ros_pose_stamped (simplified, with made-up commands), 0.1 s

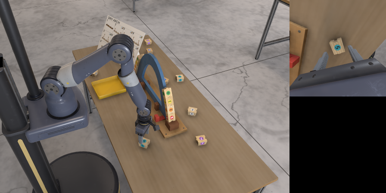R 424 -186 66, 0 0 -100, -74 -68 0, 66. Base. Camera 73 -1019 1170, 29 69 -67, 92 -39 1
pose: {position: {x: 0.4240, y: -0.1860, z: 0.0656}, orientation: {x: -0.915, y: 0.403, z: 0.001, w: 0.000}}
gripper: {position: 0.0661}
base: {forward: 0.0000, left: 0.0000, turn_left: 0.000}

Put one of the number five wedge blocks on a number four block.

pose: {position: {x: 0.4247, y: -0.1866, z: 0.0502}, orientation: {x: -0.917, y: 0.398, z: 0.002, w: 0.000}}
base: {forward: -0.0001, left: -0.0002, turn_left: 0.000}
